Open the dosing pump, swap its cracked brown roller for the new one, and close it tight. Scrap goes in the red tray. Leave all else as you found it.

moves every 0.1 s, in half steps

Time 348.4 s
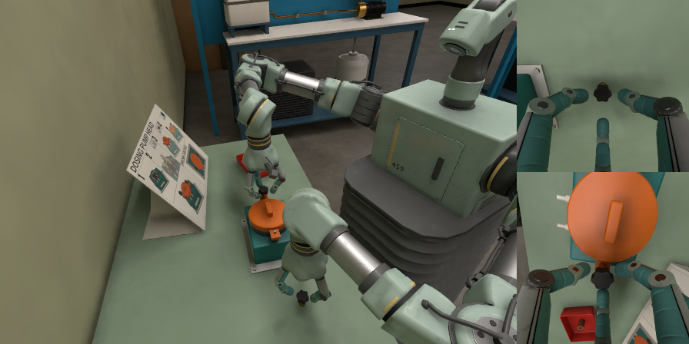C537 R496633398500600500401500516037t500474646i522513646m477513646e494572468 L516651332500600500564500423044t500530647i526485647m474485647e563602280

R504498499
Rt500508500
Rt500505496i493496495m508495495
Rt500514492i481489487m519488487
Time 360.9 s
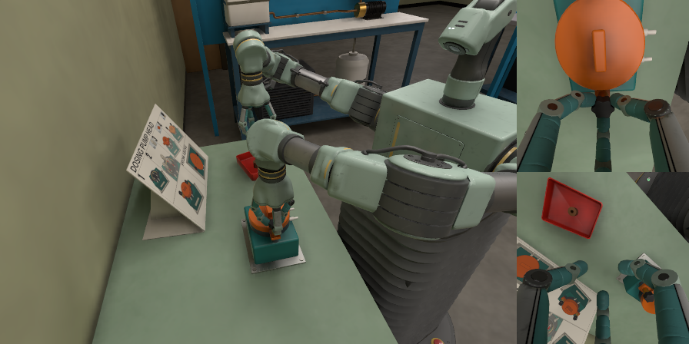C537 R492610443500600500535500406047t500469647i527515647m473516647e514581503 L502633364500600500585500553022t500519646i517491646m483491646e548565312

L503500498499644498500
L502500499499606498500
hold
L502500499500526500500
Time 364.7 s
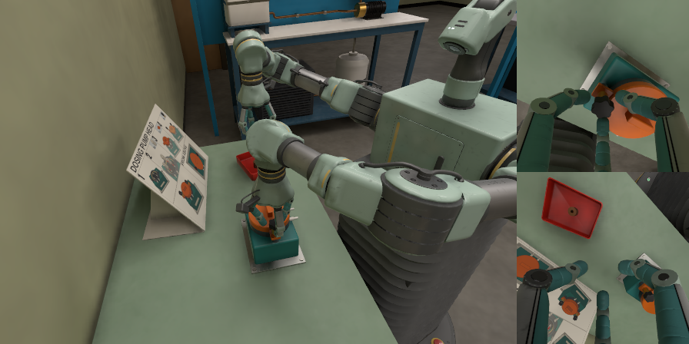C537 R492610443500600500535500406047t500469647i527515647m473516647e514581503 L502633364500600500402500518038t500527646i524487646m477487646e547570310

L503498498500338500500
L503498498500338500500
L503496498500338500500
L503496500500338500500
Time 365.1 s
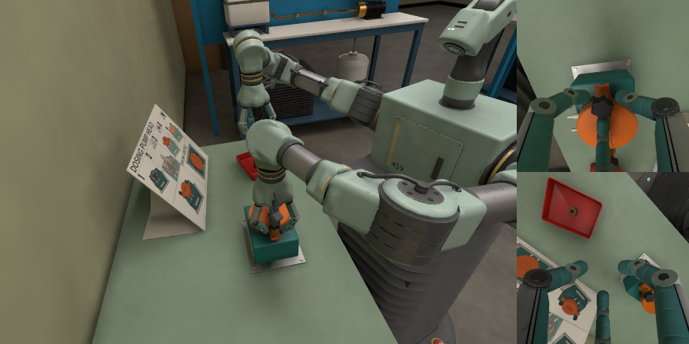C537 R492610443500600500535500406047t500469647i527515647m473516647e514581503 L502633364500600500424500435038t500527646i524487646m477487646e547574309

L503498500500338500500e493532500
L503498500500338500500
L503498500500338500500
L504498499500340500500
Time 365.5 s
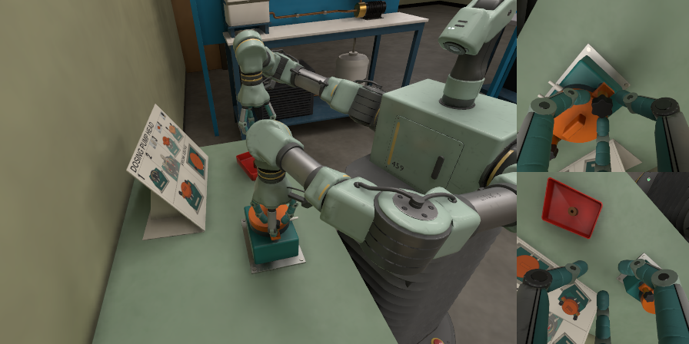C537 R492610443500600500535500406047t500469647i527515647m473516647e514581503 L502633364500600500501500400038t500527646i524487646m477487646e546578309

L504496499500340500500
L504496499500342500500
L502496499500378500500
L502498499500426500500
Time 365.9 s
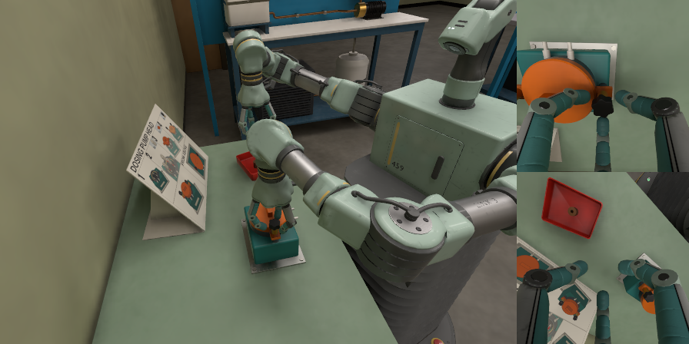C537 R492610443500600500535500406047t500469647i527515647m473516647e514581503 L502633364500600500571500430038t500527646i524487646m477487646e545583309

hold
L504498499500488500500
hold
hold
hold
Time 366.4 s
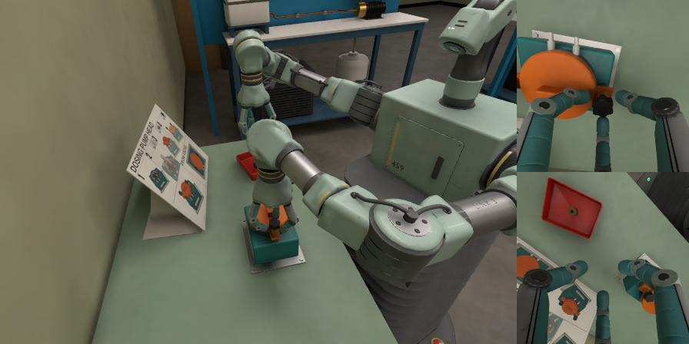C537 R492610443500600500535500406047t500469647i527515647m473516647e514581503 L502633364500600500577500436038t500527646i524487646m477487646e545583309

Lt500498500i499501500m501501500
Lt500490500i491505500m509505500
Lt500489500i490505500m510505500
Lt500489500i490505500m510506500
Lt500498498i497502498m503502498
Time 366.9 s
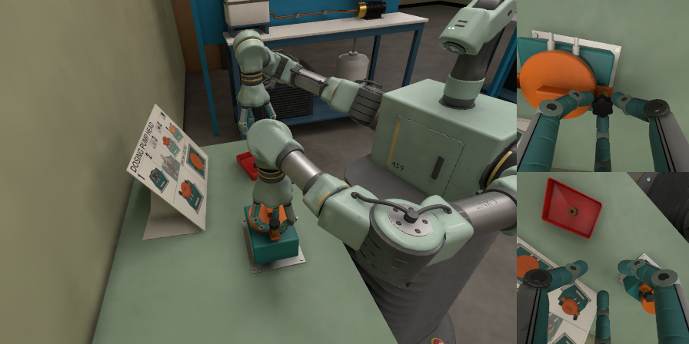C537 R492610443500600500535500406047t500469647i527515647m473516647e514581503 L502633364500600500577500436026t500520648i519489648m482489648e545583309

Lt500493495i491506494m509506494
Lt500488493i485510490m515509490
Li485509491
L502496499500502500500
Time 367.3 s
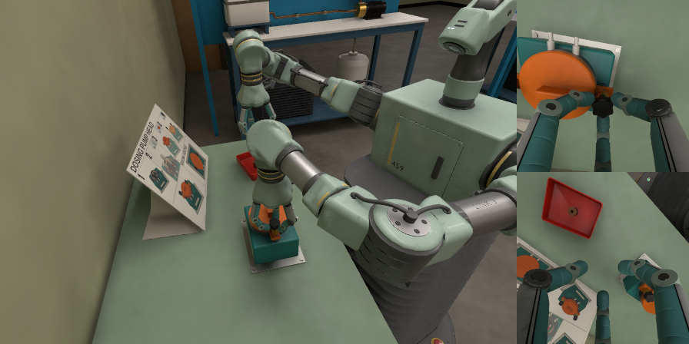C537 R492610443500600500535500406047t500469647i527515647m473516647e514581503 L502633364500600500577500436025t500520646i518490646m483490646e545584309

L503496498500538500500
L502496499500586503500e501488502
L503496498500628503500
L503496498498648501500
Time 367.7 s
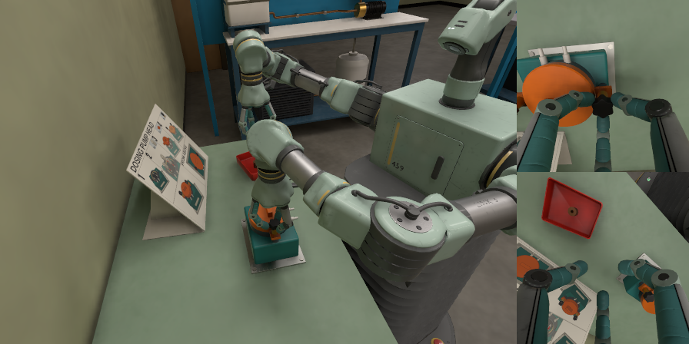C537 R492610443500600500535500406047t500469647i527515647m473516647e514581503 L502633364500600500551500414025t500520646i518490646m483491646e545582309

L504496499500656500500
L503496500500660500500
L502496499500662500500
L503496498500662500500
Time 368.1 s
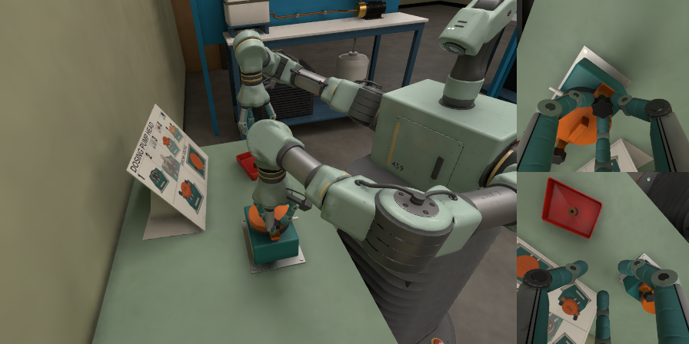C537 R492610443500600500535500406047t500469647i527515647m473516647e514581503 L502633364500600500468500405025t500520646i518489646m483490646e546577309

L503496498500662500500
L503496498500662500500t500489495i487510493e502480506
L502496499500662500500
L503496498500662500500
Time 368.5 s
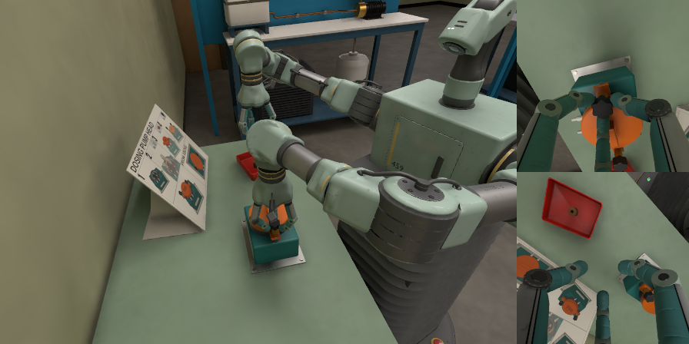C537 R492610443500600500535500406047t500469647i527515647m473516647e514581503 L502633364500600500407500464025t500520646i518489646m482490646e547573309

L503496498498660501500
L503496498498660501500
L503496498500662500500
L503496498500662500500
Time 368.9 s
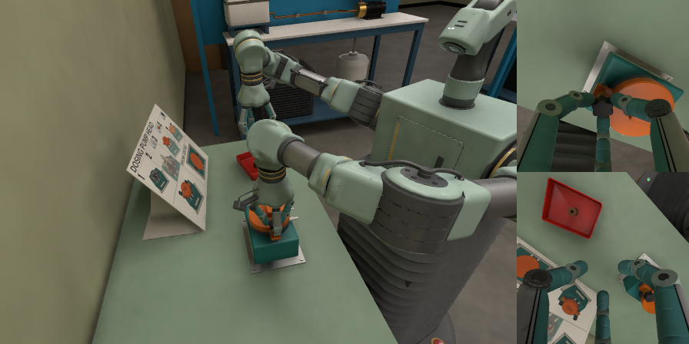C537 R492610443500600500535500406047t500469647i527515647m473516647e514581503 L502633364500600500413500549025t500520646i518489646m482490646e547569310

L503496498500662500500
L503496498500662500500
L502496499500662500500
L502496499500662500500e499494508
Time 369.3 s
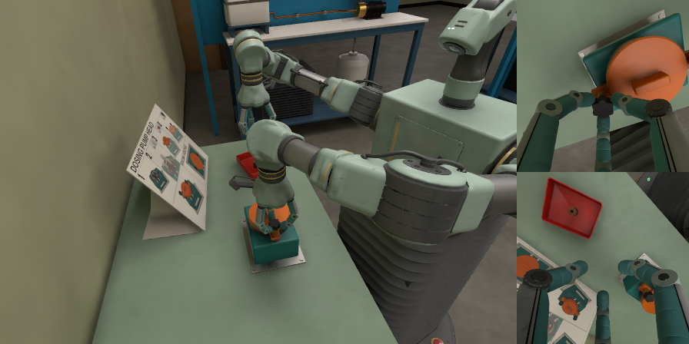C537 R492610443500600500535500406047t500469647i527515647m473516647e514581503 L502633364500600500482500598025t500520646i518490646m482491646e548566311

L502496499500662500500
L502496499501662502500
L502496499501660502500
L502496499498660501500
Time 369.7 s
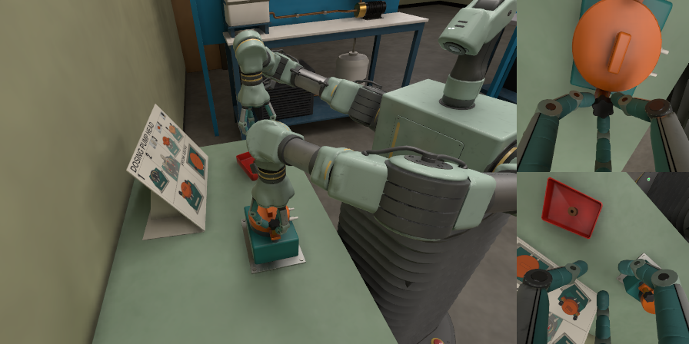C537 R492610443500600500535500406047t500469647i527515647m473516647e514581503 L502633364500600500564500577025t500520646i518490646m482491646e548565311

L502496499498662501500i488510493m515506492
L502496499498660501500
L502496499500622500500
L502496499500574500500
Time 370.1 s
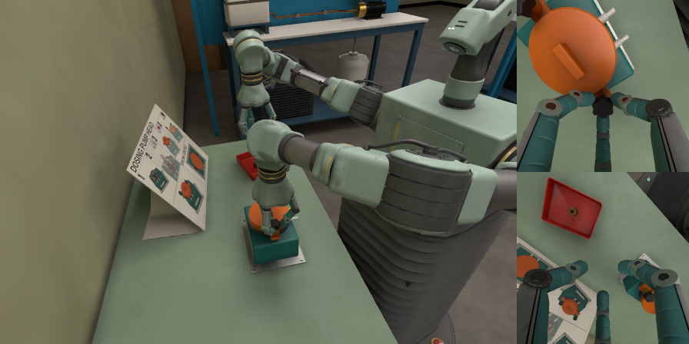C537 R492610443500600500535500406047t500469647i527515647m473516647e514581503 L502633364500600500600500504025t500520646i518491646m483490646e549563312

hold
hold
Lm513507493
hold
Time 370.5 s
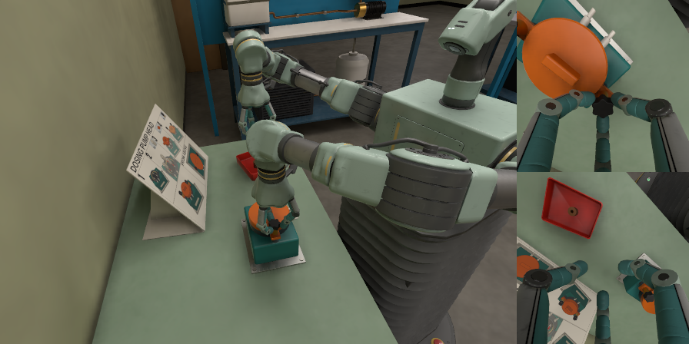C537 R492610443500600500535500406047t500469647i527515647m473516647e514581503 L502633364500600500599500489026t500522646i519491646m483490646e549563312

Lt500490495i489507494m511506494
Lt500496498i495503498m505503498
Lt500501500i501500500m500499500
Lt500502500i502499500m498499500
Lt500502500i502498500m498498500
Lt500503500i503498500m497498500
L504498499i502499500
Li501499500
L504498499500498500500t500501500i501499500m498499500
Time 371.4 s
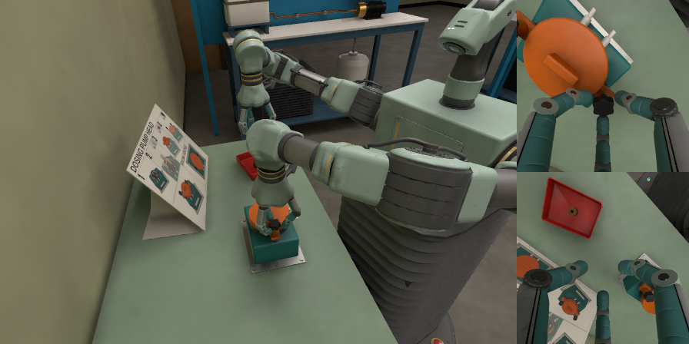C537 R492610443500600500535500406047t500469647i527515647m473516647e514581503 L502633364500600500599500489034t500526646i522489646m479488646e549563312

L504498499500462500500t500501500i501498500
L504498499501416502500
L503498500501374502500
L503498500501352502500e495518496
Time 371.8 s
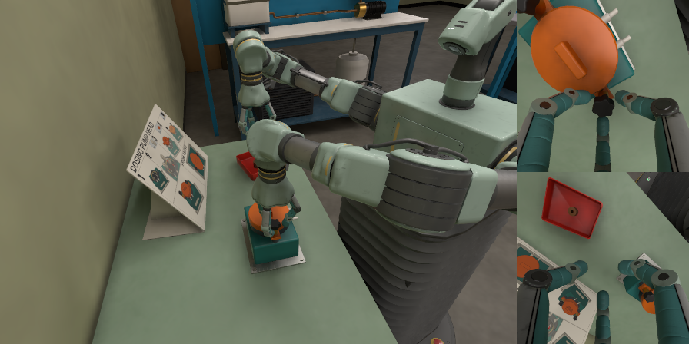C537 R492610443500600500535500406047t500469647i527515647m473516647e514581503 L502633364499600500597501524037t500527646i523487646m478487646e549563312

L503496500502344499500m499499500
L504496499502340499500
L503496498502338499500
L504498499500338500500
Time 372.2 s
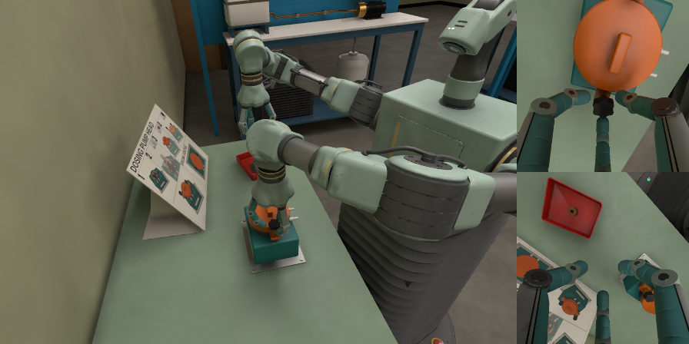C537 R492610443500600500535500406047t500469647i527515647m473516647e514581503 L502633364500600500546500589038t500527646i523487646m477486646e548565311

L504498499501338502500
L503498500501340502500
L504498499500340500500
L502496499500338500500
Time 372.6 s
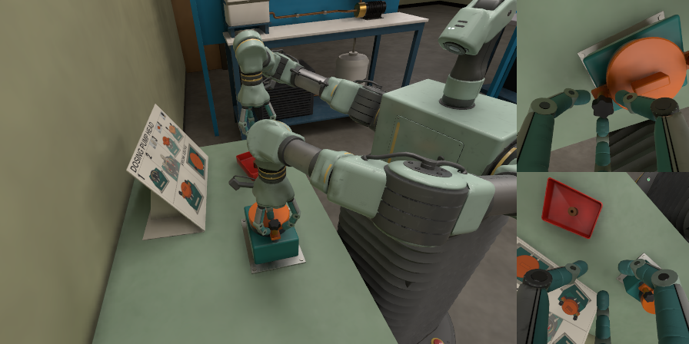C537 R492610443500600500535500406047t500469647i527515647m473516647e514581503 L502633364499600500461500592038t500527646i523487646m477486646e548567310

L503496500500338500500e494522499
L503496500500338500500
L504498499500338500500
L503498498501338502500
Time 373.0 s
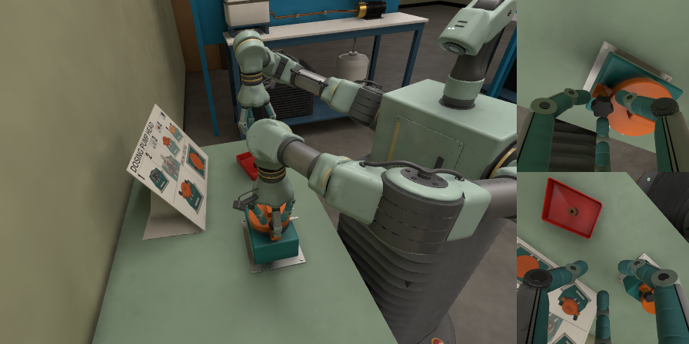C537 R492610443500600500535500406047t500469647i527515647m473516647e514581503 L502633364500600500404500528038t500527646i523487646m477486646e547570310

L503498498501338502500
L504498499503340500500
L503498500502340499500
L503496500502338499500e493532500
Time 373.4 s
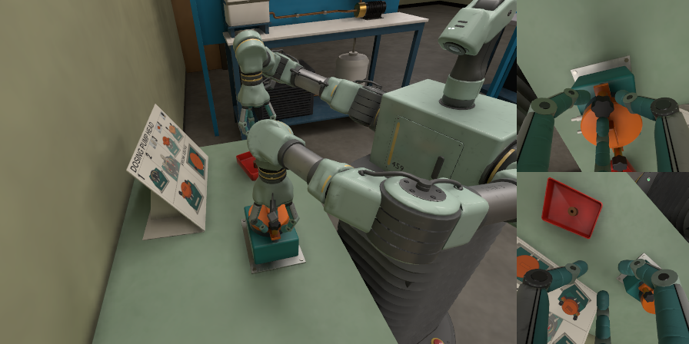C537 R492610443500600500535500406047t500469647i527515647m473516647e514581503 L502633364499600500417500445038t500527646i523487646m477486646e547573309

L503496500500338500500
L504498499500338500500
L504498499500338500500
L504498499502338499500
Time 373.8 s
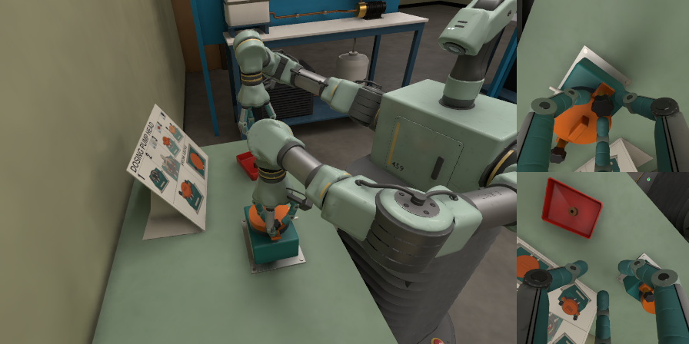C537 R492610443500600500535500406047t500469647i527515647m473516647e514581503 L502633364499600500490500401038t500527646i523487646m477486646e546578309

L502496499502340499500
L502498499500342500500
L502496499500378500500
L504498499500426500500
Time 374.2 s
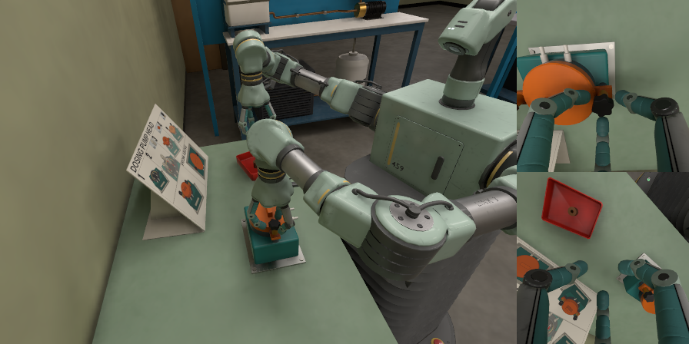C537 R492610443500600500535500406047t500469647i527515647m473516647e514581503 L502633364500600500567500425038t500527646i523487646m477486646e545582309

hold
hold
hold
hold
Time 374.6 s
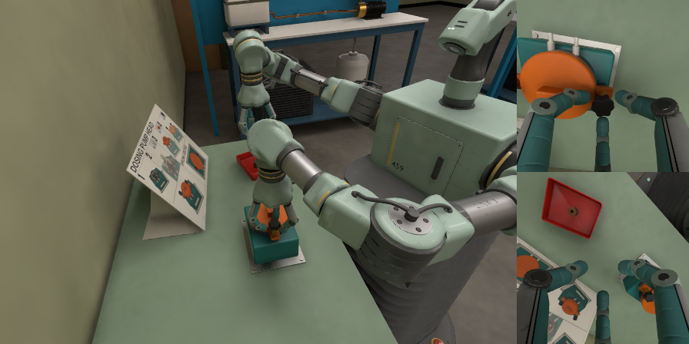C537 R492610443500600500535500406047t500469647i527515647m473516647e514581503 L502633364500600500577500436038t500527646i523487646m477486646e545583309

Lt500498500i499501500m501501500
Lt500489500i491505500m508505500
Lt500488500m509506500
Lt500490500i490506500m509506500
Lt500498499i498501499m501500499
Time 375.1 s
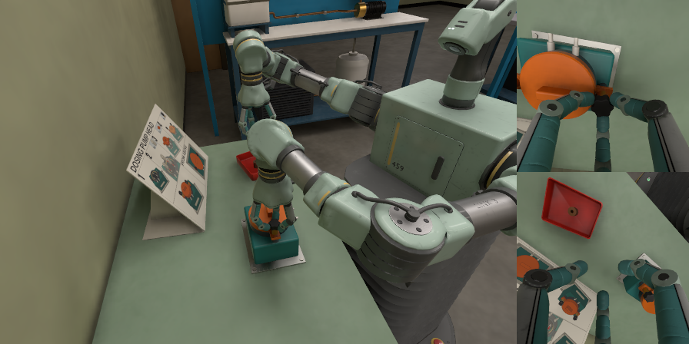C537 R492610443500600500535500406047t500469647i527515647m473516647e514581503 L502633364500600500577500436024t500519648i518490647m482490647e545583309

Lt500494496i492505495m507504496
Lt500489493i486508491m513507492
Lt500487493i485509491m514508492
Li486509492
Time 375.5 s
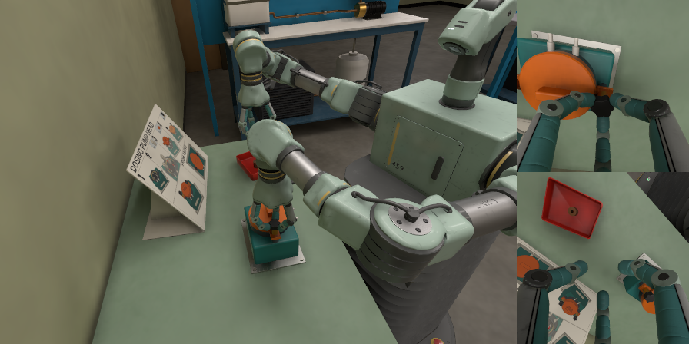C537 R492610443500600500535500406047t500469647i527515647m473516647e514581503 L502633364500600500577500436022t500519646i517490646m483490646e545583309

L502496499t500491496i491506495m509505495
L502496499501502502500t500492496m508504496
L502496499500538500500
L502496499500584500500t500491496i490507495m509505496
L502496499498626501500i491506495m508505496e502476503
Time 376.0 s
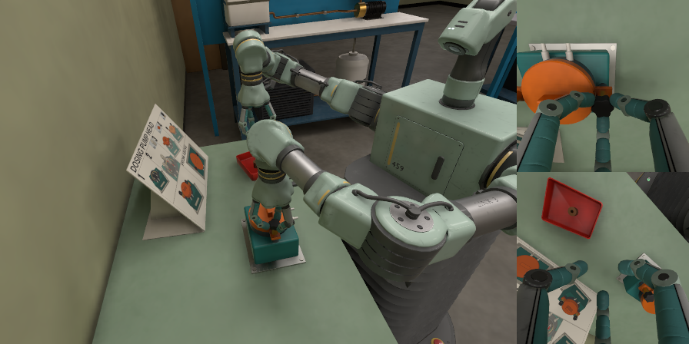C537 R492610443500600500535500406047t500469647i527515647m473516647e514581503 L502633364500600500559500419023t500519646i517490646m483490646e545582309

L502496499498648501500m509505495
L502496499498656501500i490507495
L502496499500660500500t500490496i489508494m511506495
L503496500500660500500t500488495i487509493m512507494
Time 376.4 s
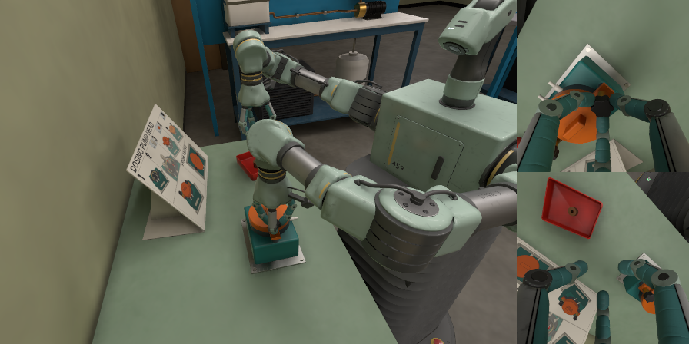C537 R492610443500600500535500406047t500469647i527515647m473516647e514581503 L502633364500600500479500402023t500519646i517490646m483490645e546577309

L503496500500662500500i486509492
L503496500500662500500
L503496500500662500500m512508493e502482506
L503496500500662500500
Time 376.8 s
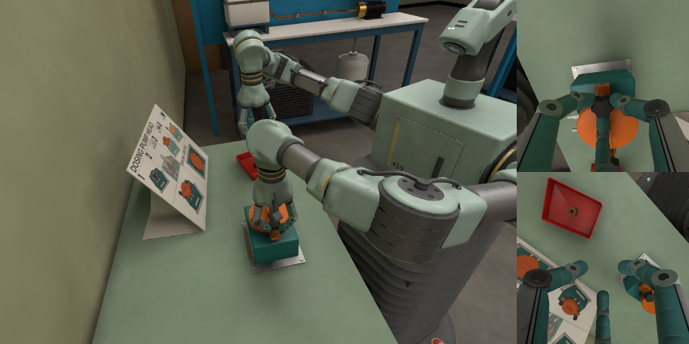C537 R492610443500600500535500406047t500469647i527515647m473516647e514581503 L502633364500600500411500454022t500518646i517490646m483490645e547573310

L503496500500662500500
L504496499500662500500
L503496498500662500500
L503496498500662500500
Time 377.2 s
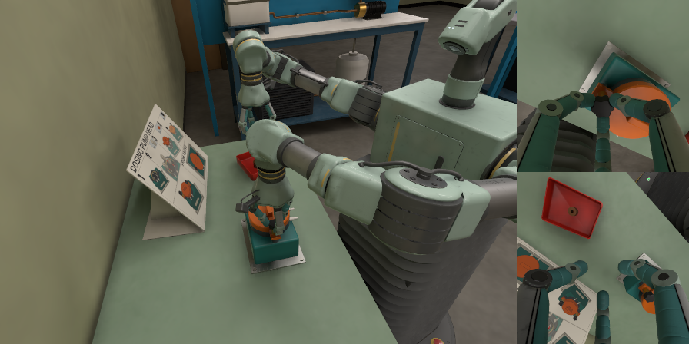C537 R492610443500600500535500406047t500469647i527515647m473516647e514581503 L502633364500600500408500539022t500518646i517490646m483491645e547570310

L503496498500660500500
L503496498501660502500i487510492m513507493
L503496498500662500500
L503496498500662500500
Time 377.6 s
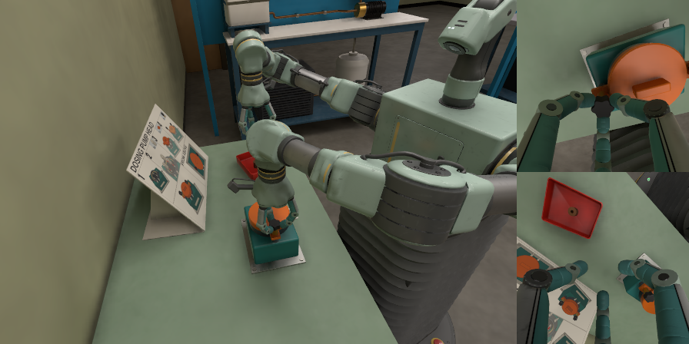C537 R492610443500600500535500406047t500469647i527515647m473516647e514581503 L502633364500600500471500596022t500519646i517490645m483491645e548567311

L502496499498662501500
L502496499500662500500
L502496499500662500500e499498506
L502496499500662500500
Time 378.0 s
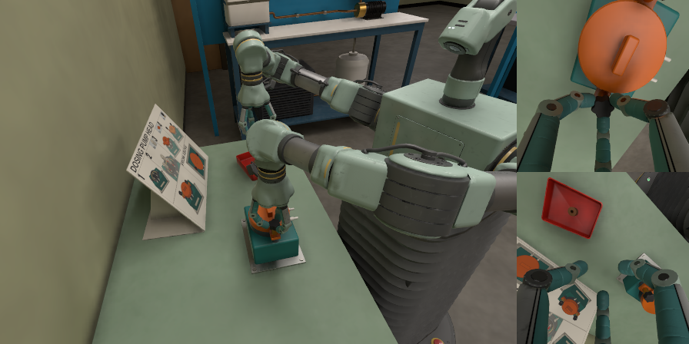C537 R492610443500600500535500406047t500469647i527515647m473516647e514581503 L502633365500600500555500583022t500519646i517490645m483491645e548565312

L502496499500660500500t500488494i488510493
L502496499501660502500
L502496499501658502500
L502496499500622503500
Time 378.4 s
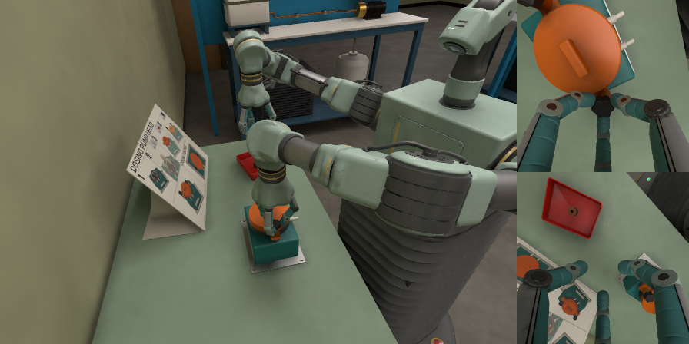C537 R492610443500600500535500406047t500469647i527515647m473516647e514581503 L502633364500600500599500512022t500519646i517491645m483491645e549564312

L502496499498576501500
hold
hold
hold
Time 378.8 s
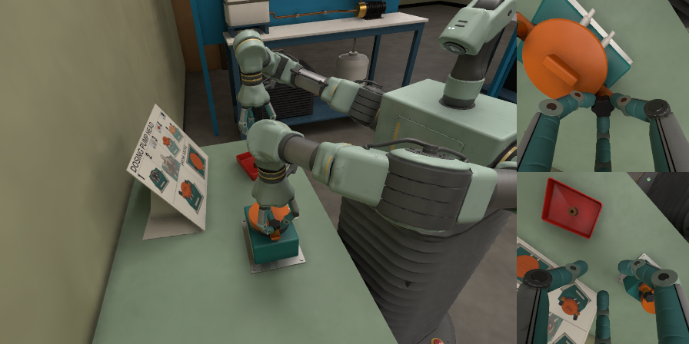C537 R492610443500600500535500406047t500469647i527515647m473516647e514581503 L502633364500600500599500489022t500519646i517491645m483491645e549563312

hold
Lt500489495i489508494m511505495
Lt500495498i495504498m505502498
Lt500501500i501500500m499500500
Lt500502500i502499500m498499500
Lt500503500i502498500m497498500
Lt500503500i503498500m497498500
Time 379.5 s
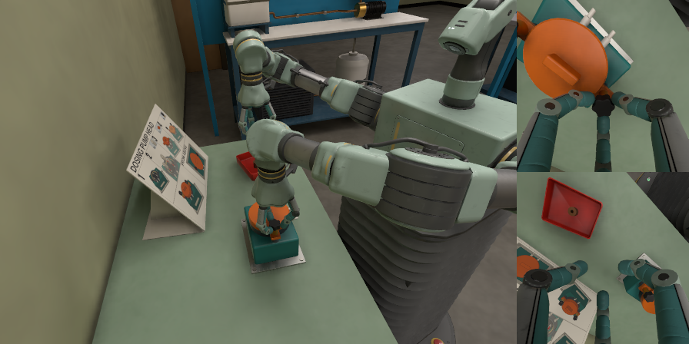C537 R492610443500600500535500406047t500469647i527515647m473516647e514581503 L502633364500600500599500489028t500522647i519490646m481490645e549563312

Lt500503500
Lt500503500
Li502499501m498499501
Lt500502500m498499501
L504498499500496500500i502498500m498498501
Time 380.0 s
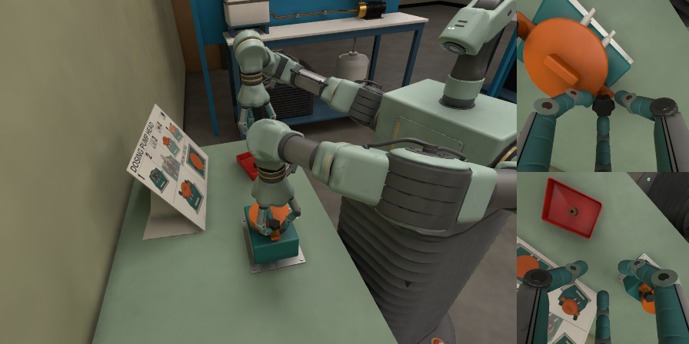C537 R492610443500600500535500406047t500469647i527515647m473516647e514581503 L502633364500600500599500489035t500526647i522488647m478488646e549563312

L504498499502460499500
L503498498503414500500i501499500
L502498499503374500500
L502498499500352500500
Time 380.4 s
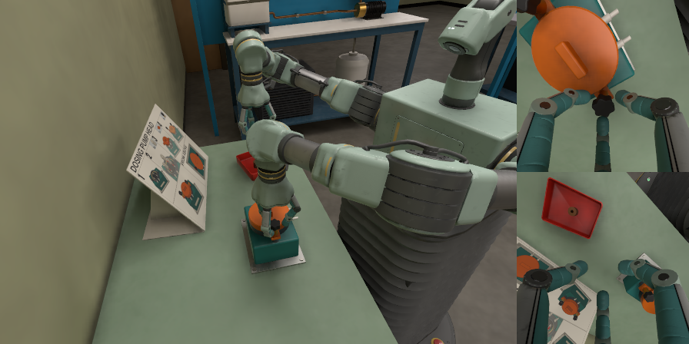C537 R492610443500600500535500406047t500469647i527515647m473516647e514581503 L502633364500600500597500524038t500527647i524487646m477487647e549563312

L503498500500344500500
L503498500500340500500
L504498499500338500500e495520496
L504496499500338500500
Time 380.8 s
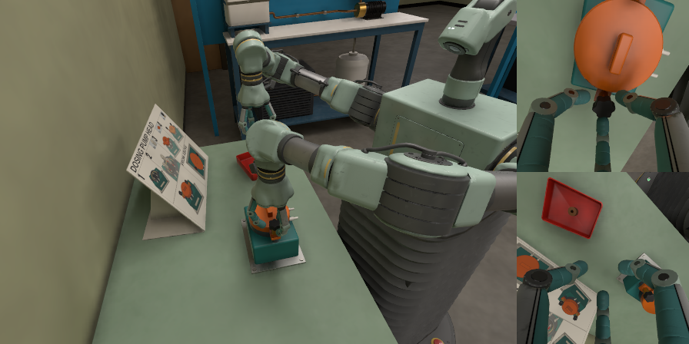C537 R492610443500600500535500406047t500469647i527515647m473516647e514581503 L502633364500600500545500589038t500527647i524486647m477486647e548565312

L503496498501338502500
L502496499501338502500
L504498499501338502500
L504498499502338499500
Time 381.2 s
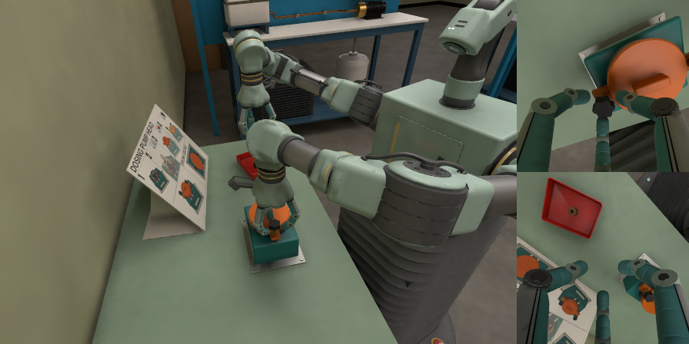C537 R492610443500600500535500406047t500469647i527515647m473516647e514581503 L502633364499600500460500592038t500527647i524486647m477486647e548567311

L504498499502340499500
L502498499502340499500
L502498499500338500500
L503498500500338500500e493526500
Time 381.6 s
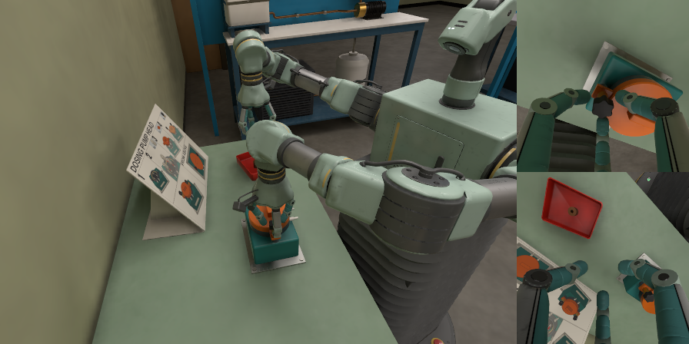C537 R492610443500600500535500406047t500469647i527515647m473516647e514581503 L502633364500600501404500528038t500527647i524486647m477486647e547569310

L503496500500338500500
L504498499500338500500
L504498499502338499500
L504498499502340499500
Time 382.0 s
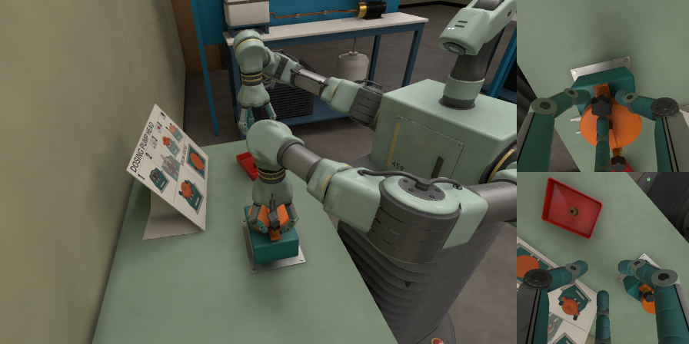C537 R492610443500600500535500406047t500469647i527515647m473516647e514581503 L502633364500600500417500444038t500527647i524486647m477486647e547573309

L503498500502340499500
L503498500500338500500
L503496500500338500500e492532503
L504498499500338500500
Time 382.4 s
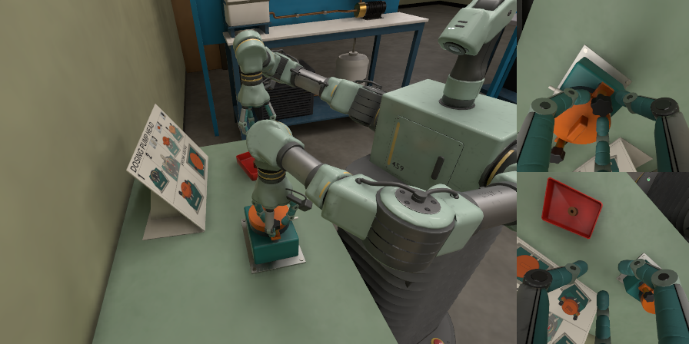C537 R492610443500600500535500406047t500469647i527515647m473516647e514581503 L502633364500600500490500400038t500527647i524486647m477486647e546577309

L503498498500338500500
L503498498502342499500
L502498499502378499500
L503498500500426500500
